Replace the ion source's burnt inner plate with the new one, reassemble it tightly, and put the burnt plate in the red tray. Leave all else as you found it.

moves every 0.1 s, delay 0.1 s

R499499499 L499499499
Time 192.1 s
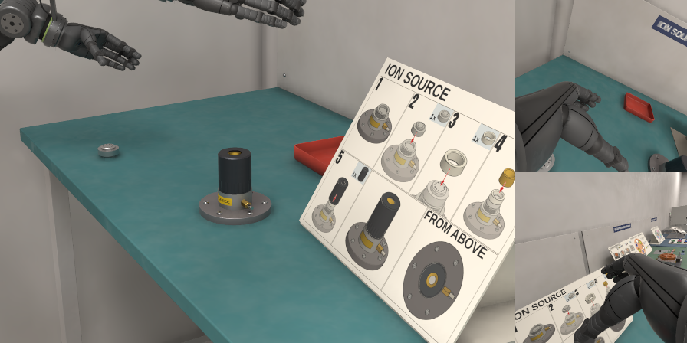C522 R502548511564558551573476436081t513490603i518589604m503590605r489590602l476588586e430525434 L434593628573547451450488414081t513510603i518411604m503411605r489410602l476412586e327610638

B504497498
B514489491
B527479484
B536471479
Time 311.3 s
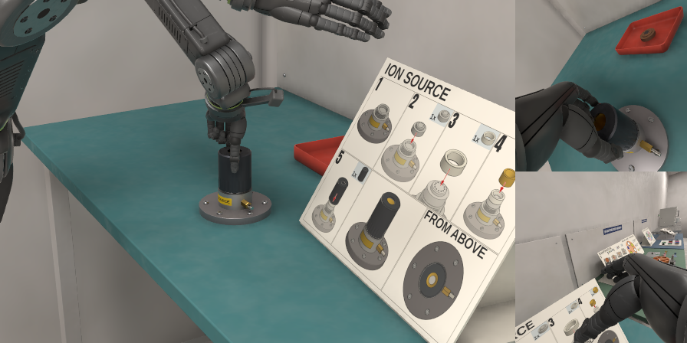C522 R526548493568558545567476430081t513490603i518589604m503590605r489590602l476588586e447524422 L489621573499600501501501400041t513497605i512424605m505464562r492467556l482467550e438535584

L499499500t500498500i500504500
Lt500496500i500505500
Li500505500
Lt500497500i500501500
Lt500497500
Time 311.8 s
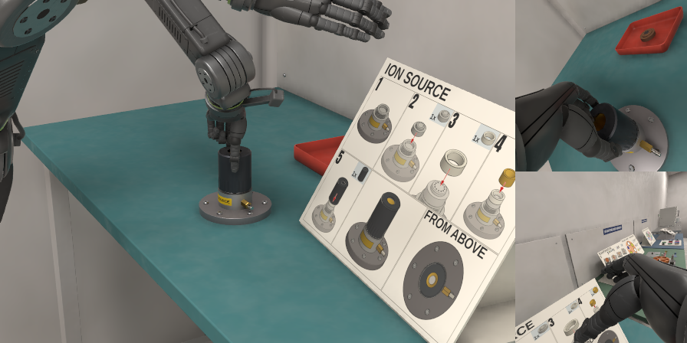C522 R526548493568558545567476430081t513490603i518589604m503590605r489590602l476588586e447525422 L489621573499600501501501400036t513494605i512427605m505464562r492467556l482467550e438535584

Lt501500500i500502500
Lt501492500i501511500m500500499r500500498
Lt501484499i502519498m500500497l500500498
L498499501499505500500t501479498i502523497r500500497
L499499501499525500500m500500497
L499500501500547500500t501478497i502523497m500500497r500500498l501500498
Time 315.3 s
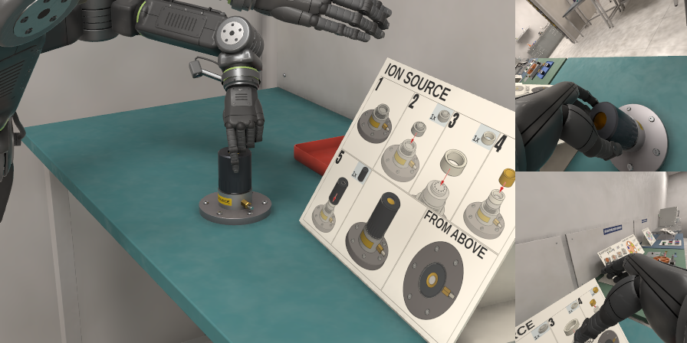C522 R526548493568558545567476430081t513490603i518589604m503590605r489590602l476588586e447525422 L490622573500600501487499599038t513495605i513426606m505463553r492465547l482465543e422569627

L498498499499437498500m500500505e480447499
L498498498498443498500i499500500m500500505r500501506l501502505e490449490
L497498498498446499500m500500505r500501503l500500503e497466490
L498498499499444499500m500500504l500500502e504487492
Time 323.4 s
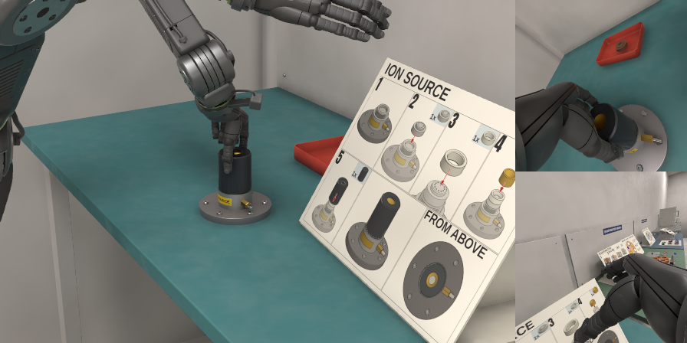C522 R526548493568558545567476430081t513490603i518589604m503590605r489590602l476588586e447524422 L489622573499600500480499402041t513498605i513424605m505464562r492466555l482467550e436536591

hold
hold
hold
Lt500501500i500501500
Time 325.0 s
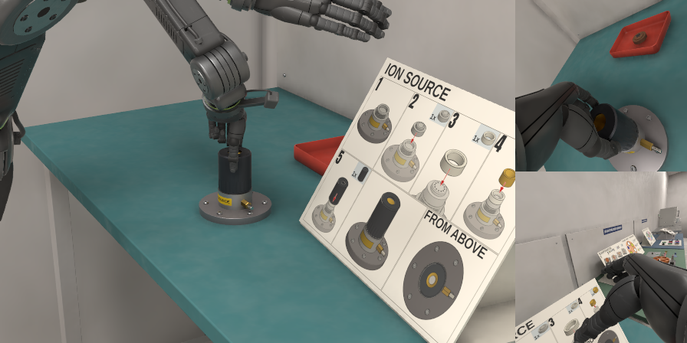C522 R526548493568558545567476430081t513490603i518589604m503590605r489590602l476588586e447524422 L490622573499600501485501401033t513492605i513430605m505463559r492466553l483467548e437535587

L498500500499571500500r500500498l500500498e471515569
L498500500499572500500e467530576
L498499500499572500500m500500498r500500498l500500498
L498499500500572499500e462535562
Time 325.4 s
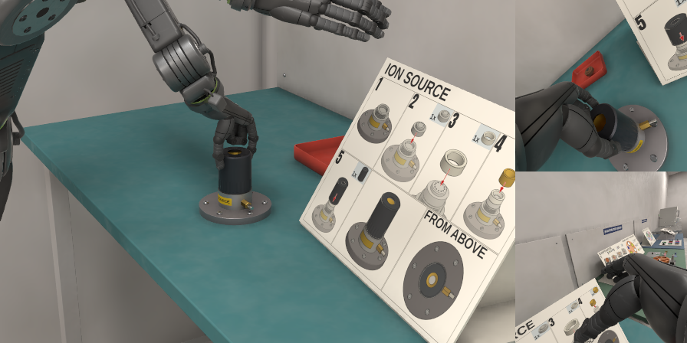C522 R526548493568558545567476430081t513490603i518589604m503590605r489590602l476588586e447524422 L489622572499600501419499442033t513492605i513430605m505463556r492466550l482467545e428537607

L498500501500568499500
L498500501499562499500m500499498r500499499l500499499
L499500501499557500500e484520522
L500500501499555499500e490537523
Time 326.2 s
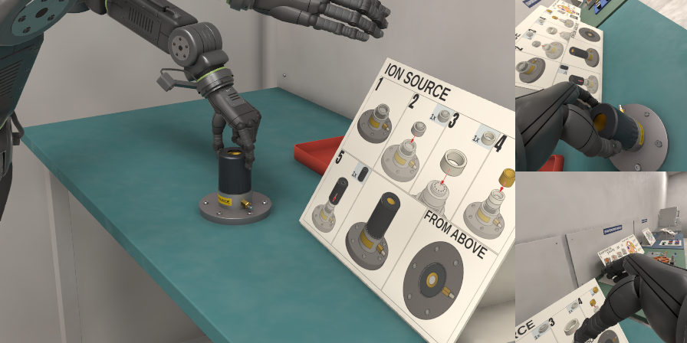C522 R525548493568558545567476430081t513490603i518589604m503590605r489590602l476588586e447524422 L489622573501600503431499573033t514492605i513430605m505462553r491465548l482465543e415559630

L499500500498571501500e537533478
L499499500498564501500e539516471
L499499500498543501500
Lt498479497r500499499
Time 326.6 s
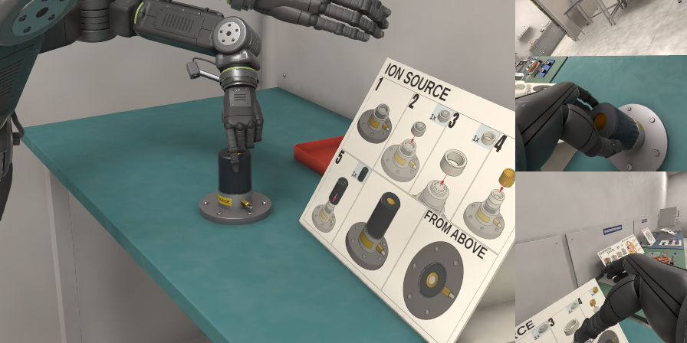C522 R526548493568558545567476430081t513490603i518589604m503590605r489590602l476588586e447524422 L489622573501600501502499600033t515492605i513430605m505462553r491465547l482465543e425571625

hold
hold
hold
L499499500500499500500t498482497i501520497
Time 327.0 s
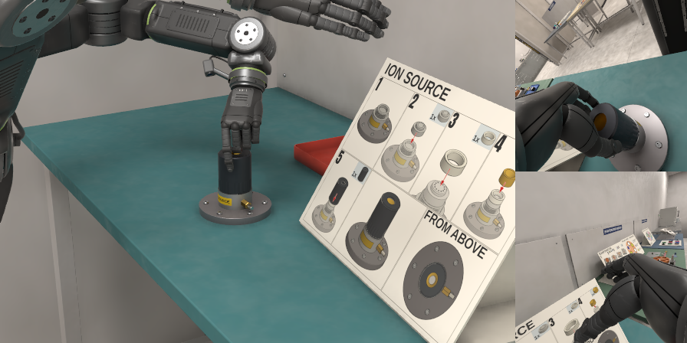C522 R525548493568558545567476430081t513490603i518589604m503590605r489590602l476588586e447525422 L489622573501600499520500598033t514492605i513430605m505462553r491464547l482465543e428571622

L499499500500497500500t499492500i500508500
L499499500500492500500t501500500i500499500
L499499500500484500500t500501500
L499500500500467500500t500501500i500499500e480491516
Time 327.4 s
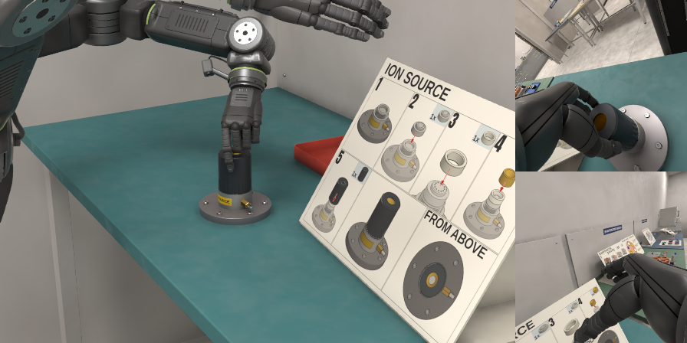C522 R525548493568558545567476430081t513490603i518589604m503590605r489590602l476588586e447525422 L489622573501600500517500599035t514493605i513429605m505462553r491464547l482465543e428571623

L499500500500450500500t500502500i500498500
L498499500500437500500t501504500i500496500
L498499500500433499500t500503500m500501504r500500501l500501501e471459511
L498498499499437499500t499501500i500498500m500500505r500502505l500502504e481445497
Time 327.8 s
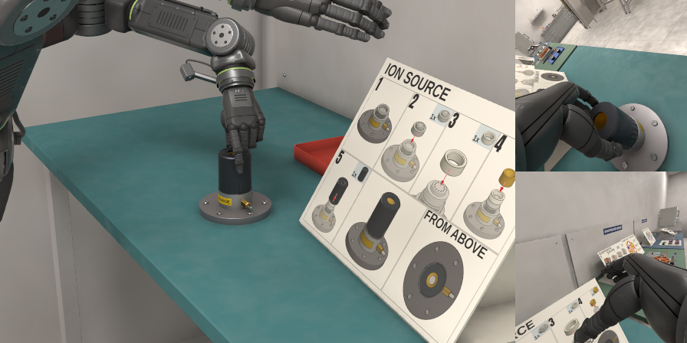C522 R526548493568558545567476430081t513490603i518589604m503590605r489590602l476588586e447524422 L490622573500600502469498595039t514496605i513426605m505462553r491464547l482465543e420567629

L498498499498443498500m500500506r500501504l500501503
L497498499499446499500m500500505r500502504l501501505e498455483
L497499499499446499500m500501504r500501504e504482489
L499499499500444499500r500501504l501500503
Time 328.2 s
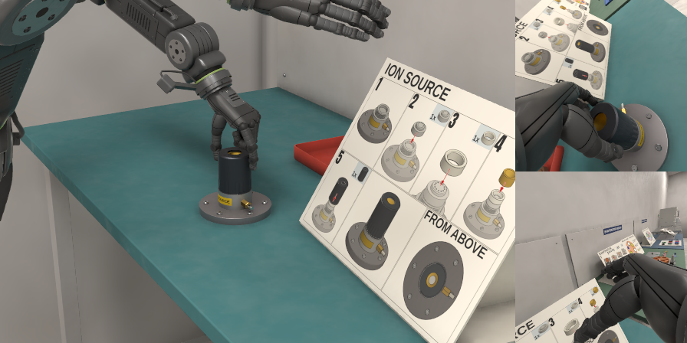C522 R525548493568558545567476430081t513490603i518589604m503590605r489590602l476588586e447524422 L489622573500600501415499552041t513497605i513424605m505463560r491466551l482467546e415549626

L501498500500439498500r500500502
L502497500501435498500m500500501r500500501l500500501
L501498499501432498500e537490462
L500499499501431499500e540478446
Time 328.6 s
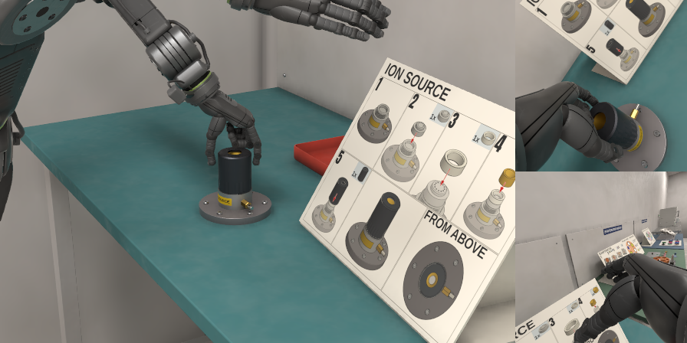C522 R525548493568558545567476430081t513490603i518589604m503590605r489590602l476588586e447524422 L489622573499600500401499487041t513497605i513424605m505464562r492467555l482467549e420548622

L499499500502430500500e538467431
L498499500502430500500e534470426
L498498500502430500500e529476424
L499498500502432500500e524488432
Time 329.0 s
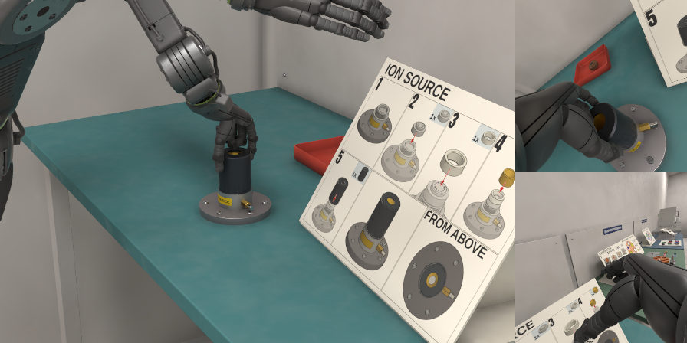C522 R526548493568558545567476430081t513490603i518589604m503590605r489590602l476588586e447524422 L489622573499600499440499420041t513497605i513424605m505464562r492467555l482467550e432539603

L499498500502450500500
L499498499
L498499500501490501500
hold
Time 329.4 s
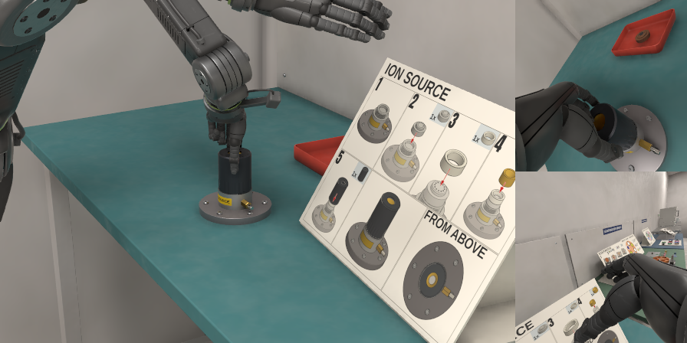C522 R526548493568558545567476430081t513490603i518589604m503590605r489590602l476588586e447524422 L490622572500600500498500400041t513497605i513424605m505464562r492467555l482467550e438536586

hold
hold
Lt500496500i500505500
L499499500
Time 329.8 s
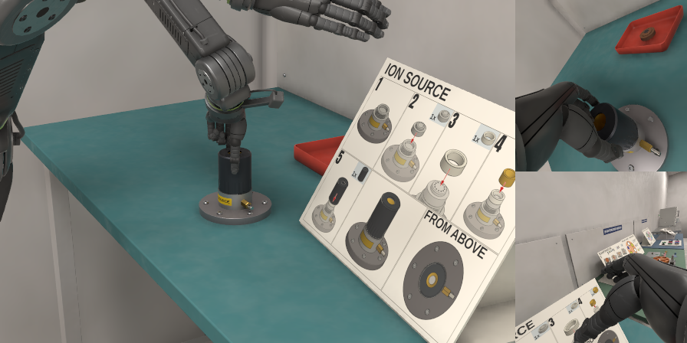C522 R526548493568558545567476430081t513490603i518589604m503590605r489590602l476588586e447524422 L489622573499600501501501400041t513497605i513424605m505464562r492467555l482467550e438536585

Li500505500
Lt500497500i499500500
Lt500497500
Lt500501500i500502500
Lt500491500i501513500m500500499l500500499
Lt501479497i502524497m500500497r500500498l500500498
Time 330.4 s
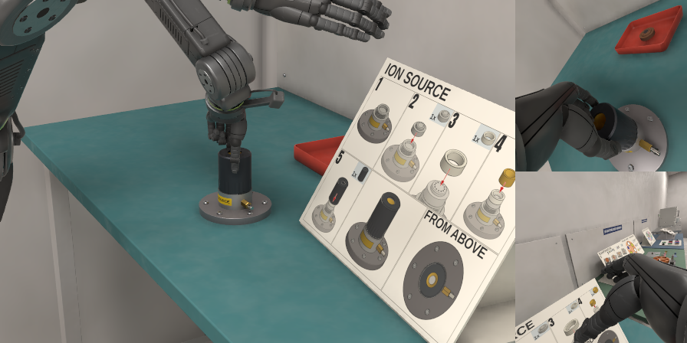C522 R526548493568558545567476430081t513490603i518589604m503590605r489590602l476588586e447524422 L489622572499600501501501400035t513493605i513427605m505464562r492467555l482467550e439536585

Lt502470494i503532493l501500498
Lm500500497r500500497l501499498
L499499500500510500500t501470493i503532493m500500497l501499498
L499499501500531500500r500500498e489489511
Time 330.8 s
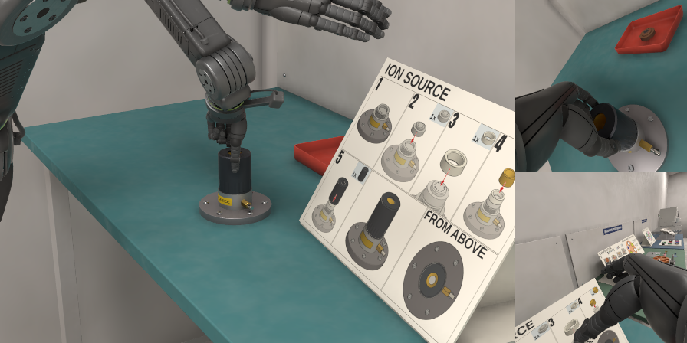C522 R526548493568558545567476430081t513490603i518589604m503590605r489590602l476588586e447524422 L489622572499600501498501400031t513491605i512429605m505464558r492467552l482466547e438536585

L498500501499551500500m500500497r500500498l500500498
L498500500499564500500e477498549
L498500500499568500500t502469493m500500497r500500498l500500498e473511565
L498500500499569499500e470526575
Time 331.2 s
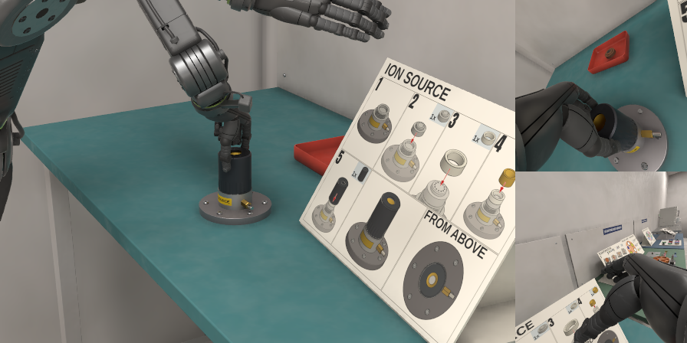C522 R525548493568558545567476430081t513490603i518589604m503590605r489590602l476588586e447524422 L489622572498600501447500415032t513491605i511430605m505464555r492467550l482466545e434533592

L498499501500569499500e466532572
L498500500500570499500t500469493m500499499r500499499l500499499e463536567
L498500501500568499500
L498500501499565500500
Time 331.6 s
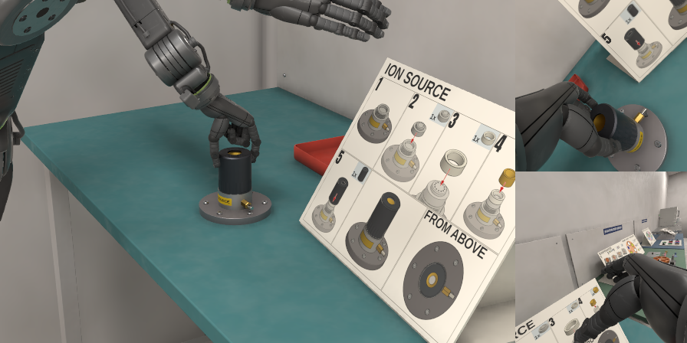C522 R526548493567558545567476430081t513490603i518589604m503590605r489590602l476588586e447524422 L489622572499600502402499480032t513491605i511430605m505463553r492466549l482466544e423542615

L499500502499561500500e479516524
L500500501499557499500r500499499l500499499e486531524
L500499501498554499500e492552526
L500499501498546499500e498558521
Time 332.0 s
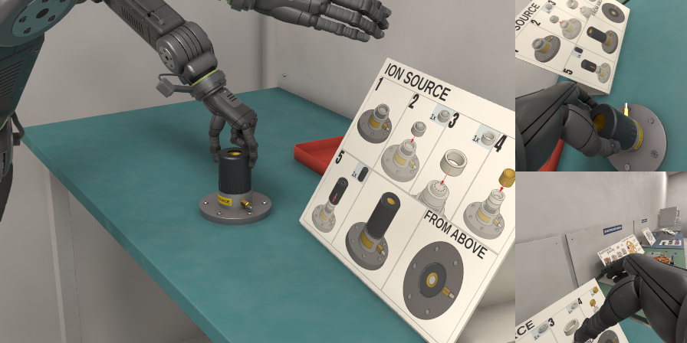C522 R525548493568558545567476430081t513490603i518589604m503590605r489590602l476588586e447524422 L489622572500600502412499548032t513491605i511430605m505463553r492465548l482465543e415549626

L500499501498530499500
Lt499469493r499499499
hold
hold
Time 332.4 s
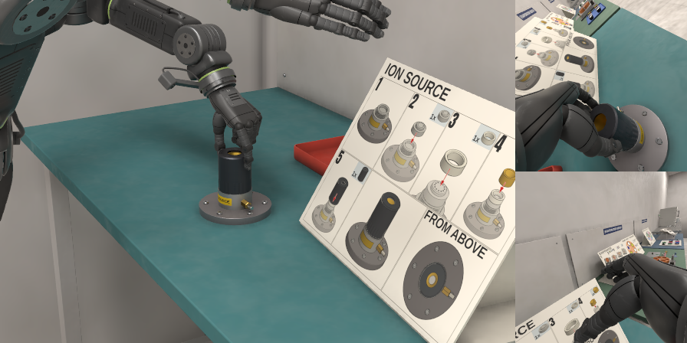C522 R525548493568558545567476430081t513490603i518589604m503590605r489590602l476588586e447524422 L489622572501600501433500574032t514492605i511430605m505463553r491464547l482464543e414563631

hold
L500500501500507501500
L500500500500514501500
L499500500500519501500
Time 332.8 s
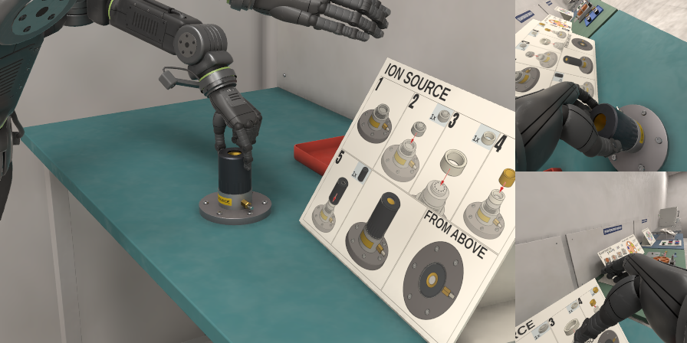C522 R525548493568558545567476430081t513490603i518589604m503590605r489590602l476588586e447524422 L489622572501600501436500577032t514491605i511430605m505463553r491464547l482464543e414564631

L499499500499521500500t496469492i505531492
L500499500499521500500
L500499500499521500500
L499499500500521500500
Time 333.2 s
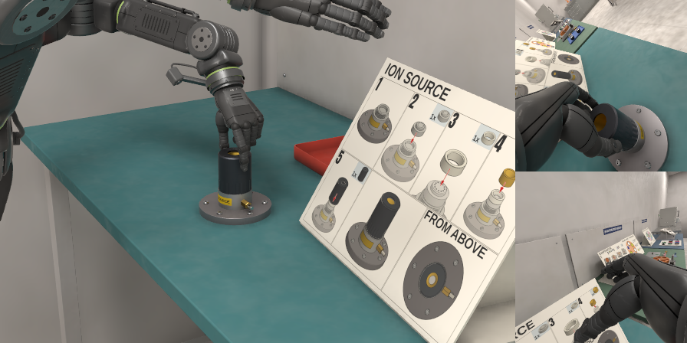C522 R526548493568558545567476430081t513490603i518589604m503590605r489590602l476588586e447524422 L489622572501600500455500590033t514492605i511430605m505463553r491464547l482464543e416568631

L499499500500522500500e513507492
L499499500500522500500
L499499500500522500500
L499499500500522501500t493469492
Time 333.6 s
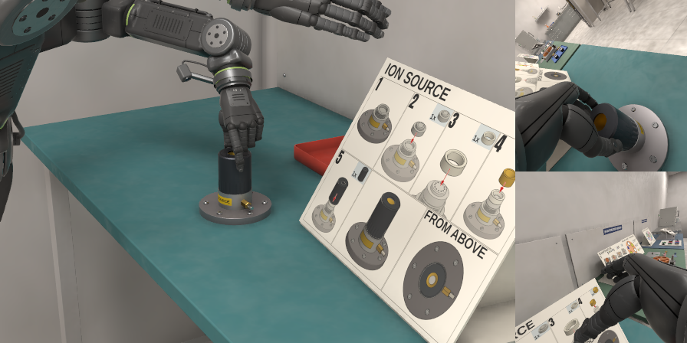C522 R526548493568558545567476430081t513490603i518589604m503590605r489590602l476588586e447524422 L489622573502600500478500598032t516491605i511430605m505463553r491464547l482464543e420571629

L499499500500522501500
L500499500500518500500
L500499500500513500500t489470492i506532492
L501499500500510500500t487470492
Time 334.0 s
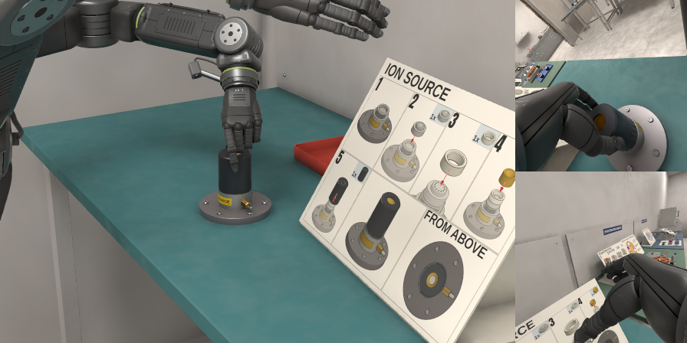C522 R525548493568558545567476430081t513490603i518589604m503590605r489590602l476588586e447524422 L489622573501600500499500600031t520491604i511430605m505463553r491464547l482464543e424573626

L500499500500509500500t485470492
L499500500500499500500
Lt483470492
hold
